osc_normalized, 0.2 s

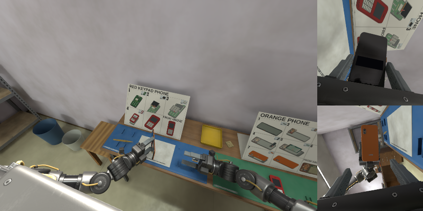R 440 -10 124, 0 100 0, 0 0 -100, 88. L 457 182 121, 89 -38 -25, 23 -11 97, 74. Camera 128 26 775, 68 23 -70, 32 -95 0

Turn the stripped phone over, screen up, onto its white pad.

[0.000, -0.019, 0.001, 0.000, 0.000, 0.000, -0.60, 0.012, 0.000, -0.004, 0.083, 0.089, -0.181, -0.16]
